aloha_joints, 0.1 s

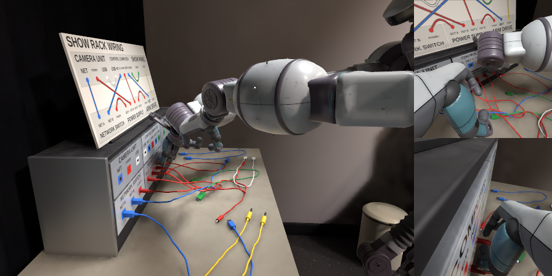R joints 108 12 -88 59 47 -99 151, 962 -84 881, 40 6 -92, -10 -99 -11, 10, tips 23 37 133, 26 79 135, 9 55 85. L joints 120 53 -95 101 95 -40 34, 783 117 1007, -16 -44 -88, -94 35 -1, 21, tips 24 -30 133, 25 -87 135, 9 -55 93. Torso joints 421. Base. Camera 698 960 1275, 8 -96 -26, -100 -8 -1
[2.093, 0.926, -1.665, 1.755, 1.662, -0.705, 0.595, 0.18, 0.024, -0.030, 0.133, 0.025, -0.087, 0.135, 0.009, -0.055, 0.093, 1.886, 0.213, -1.539, 1.033, 0.818, -1.725, 2.635, 0.08, 0.023, 0.037, 0.133, 0.026, 0.079, 0.135, 0.009, 0.055, 0.085, 0.421, 0.000, 0.000, 0.000]

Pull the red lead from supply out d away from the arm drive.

[2.093, 0.926, -1.665, 1.754, 1.662, -0.705, 0.595, 0.18, 0.024, -0.029, 0.133, 0.025, -0.087, 0.135, 0.009, -0.054, 0.093, 1.886, 0.214, -1.539, 1.035, 0.818, -1.725, 2.635, 0.08, 0.024, 0.037, 0.133, 0.026, 0.078, 0.135, 0.009, 0.054, 0.091, 0.421, 0.000, 0.000, 0.000]
